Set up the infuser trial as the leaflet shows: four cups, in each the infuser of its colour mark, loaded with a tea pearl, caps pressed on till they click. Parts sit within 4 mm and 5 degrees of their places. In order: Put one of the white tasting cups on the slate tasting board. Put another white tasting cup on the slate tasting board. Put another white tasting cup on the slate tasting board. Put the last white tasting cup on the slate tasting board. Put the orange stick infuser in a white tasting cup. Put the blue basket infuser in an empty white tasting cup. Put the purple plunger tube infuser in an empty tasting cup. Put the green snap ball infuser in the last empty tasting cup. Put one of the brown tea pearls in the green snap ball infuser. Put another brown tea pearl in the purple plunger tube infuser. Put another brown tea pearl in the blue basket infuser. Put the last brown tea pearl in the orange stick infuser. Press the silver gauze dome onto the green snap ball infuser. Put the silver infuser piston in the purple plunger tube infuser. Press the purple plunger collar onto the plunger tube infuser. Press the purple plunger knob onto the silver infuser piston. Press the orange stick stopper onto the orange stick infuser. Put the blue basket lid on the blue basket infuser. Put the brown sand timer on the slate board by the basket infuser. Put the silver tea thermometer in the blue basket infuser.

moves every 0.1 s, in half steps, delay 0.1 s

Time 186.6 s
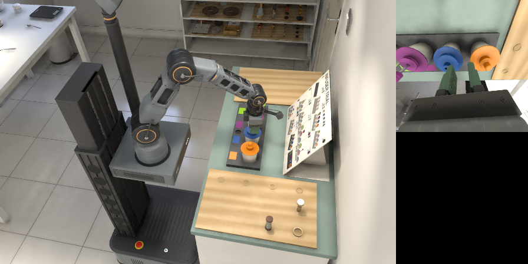C547 R544784509500600500494500400026e475686501

R502500398498508499500
R502502398500508500500
R502502398500508500500
R501502397500508500500
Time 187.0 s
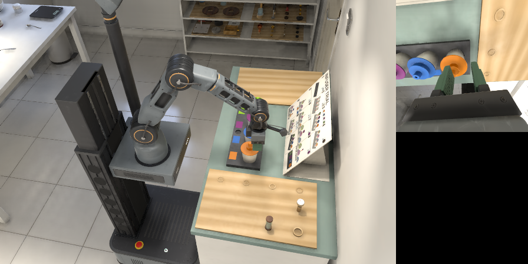C547 R544784486500600500488500401038e475686493

R501500397498508499500
R502500400497508501500
R502502400499510502500
R502502400500510500500
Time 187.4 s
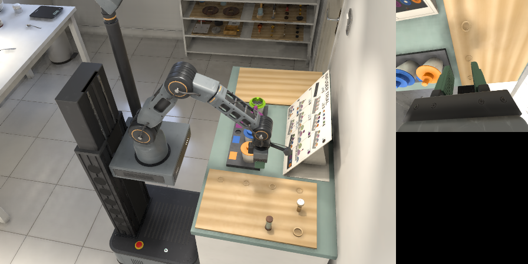C547 R545784464500600500482500402038e477688484

R502500398498508499500
R502500400498508499500
R502502400500508500500
R500502399500508500500
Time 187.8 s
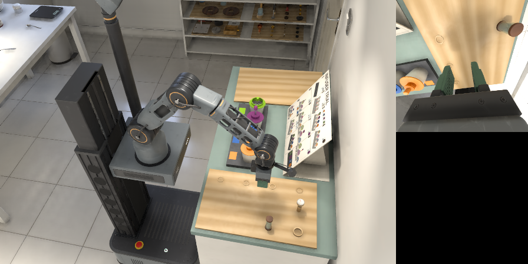C547 R545785442500600500475500403038e479692474

R502502400498508499500
R501506402497506501500
R501520410497504501500
R502534428500504500500
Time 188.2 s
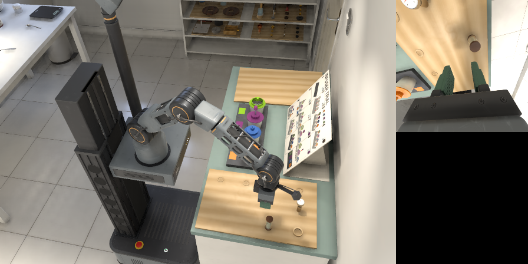C547 R545785423500600500471500404038e482699464

R500544456
R500546480
R501528494
hold
